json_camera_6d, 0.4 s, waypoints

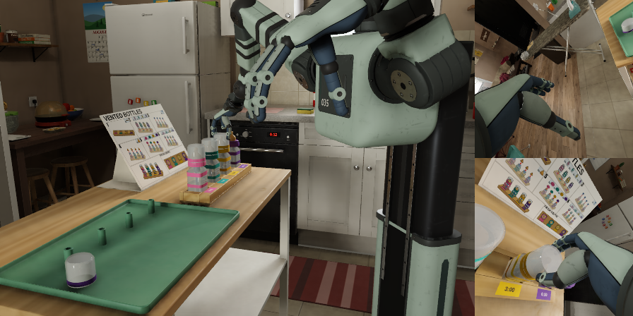R -56 -81 1539, 2 97 23, -74 -15 66, 49, tips 12 11 104, 20 73 106, 5 72 105, -9 37 47. L 65 -52 438, 1 97 23, 96 -7 25, 81, tips 13 10 103, 18 -89 104, 3 -90 105, -11 -90 102. Base. Camera 442, -1 -97 -23
{"right": {"position": [-0.056, -0.081, 1.539], "rotation": [-0.675, 0.185, -0.714, -0.738, -0.145, 0.659], "gripper": 0.049, "thumb": [0.012, 0.011, 0.104], "index": [0.020, 0.073, 0.106], "middle": [0.005, 0.072, 0.105], "ring": [-0.009, 0.037, 0.047]}, "left": {"position": [0.065, -0.052, 0.438], "rotation": [-0.264, -0.217, 0.940, 0.965, -0.074, 0.253], "gripper": 0.081, "thumb": [0.013, 0.010, 0.103], "index": [0.018, -0.089, 0.104], "middle": [0.003, -0.090, 0.105], "ring": [-0.011, -0.090, 0.102]}, "base": [0.000, 0.000, 0.000]}

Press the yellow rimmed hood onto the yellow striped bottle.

{"right": {"position": [-0.057, -0.092, 1.538], "rotation": [-0.674, 0.181, -0.716, -0.738, -0.136, 0.661], "gripper": 0.034, "thumb": [0.017, 0.048, 0.092], "index": [0.018, 0.052, 0.103], "middle": [0.005, 0.053, 0.101], "ring": [-0.009, 0.037, 0.047]}, "left": {"position": [0.063, -0.054, 0.441], "rotation": [-0.263, -0.214, 0.941, 0.965, -0.074, 0.253], "gripper": 0.081, "thumb": [0.013, 0.010, 0.103], "index": [0.018, -0.089, 0.104], "middle": [0.003, -0.090, 0.105], "ring": [-0.011, -0.090, 0.102]}, "base": [0.000, 0.000, 0.000]}
